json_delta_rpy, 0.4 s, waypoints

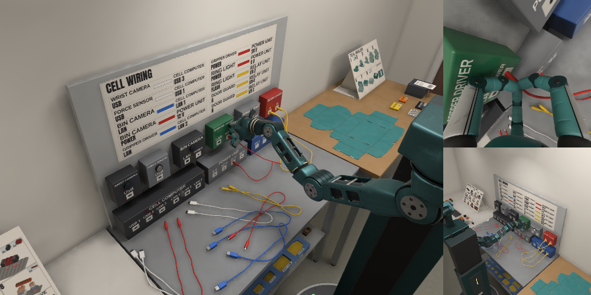R -32 -720 173, 0 -61 -79, -1 79 -61, 1, tips 0 -5 133, 9 5 137, -9 5 137. Base. Camera 810 1 976, -58 -54 -61, -69 72 1

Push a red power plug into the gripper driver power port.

{"arm": {"position": {"x": 0.5, "y": -6.9, "z": -0.1}, "rotation": {"roll": -1.5, "pitch": 0.1, "yaw": 0.0}, "thumb": {"thumb_x": 0.0, "thumb_y": 8.4, "thumb_z": -6.0}, "index": {"index_x": -18.1, "index_y": -10.1, "index_z": -16.1}, "middle": {"middle_x": 17.3, "middle_y": -9.9, "middle_z": -15.8}}, "base": {"forward": 0.1, "left": 0.0, "turn_left": 0.1}}
